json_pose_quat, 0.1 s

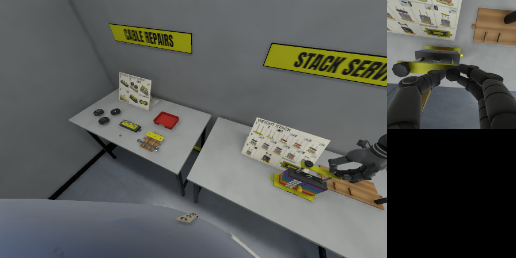R 648 -485 290, -1 0 -100, 1 -100 0, 23, tips 0 -23 176, 15 22 178, -15 23 177. Base. Camera 127 24 887, 59 29 -75, 43 -90 -1
{"arm": {"position": [0.648, -0.485, 0.290], "rotation": [0.000, 1.000, 0.005, -0.003], "gripper": 0.023, "thumb": [0.000, -0.023, 0.176], "index": [0.015, 0.022, 0.178], "middle": [-0.015, 0.023, 0.177]}, "base": [0.000, 0.000, 0.000]}

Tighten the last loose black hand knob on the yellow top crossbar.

{"arm": {"position": [0.649, -0.486, 0.290], "rotation": [-0.001, 0.980, -0.198, -0.004], "gripper": 0.007, "thumb": [0.000, -0.005, 0.168], "index": [0.015, 0.008, 0.173], "middle": [-0.015, 0.009, 0.172]}}
